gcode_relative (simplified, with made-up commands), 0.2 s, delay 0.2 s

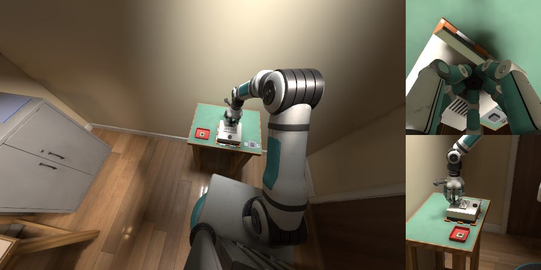R 588 195 83, 0 0 -100, -13 -99 0, 20, tips 0 -17 146, 17 -6 146, 11 15 146, -11 15 146, -16 -6 146. Camera 7 210 834, 48 16 -86, 31 -95 0

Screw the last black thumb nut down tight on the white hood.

G91 G1 X0.3 Y0.3 Z0.1 A0.0 B0.0 C-16.5 S21.7
M100 (thumb) 0.0 -2.0 1.0
M100 (index) 2.6 -0.7 1.1
M100 (middle) 1.6 2.0 1.1
M100 (ring) -1.9 1.6 1.0
M100 (little) -2.0 -1.4 1.0
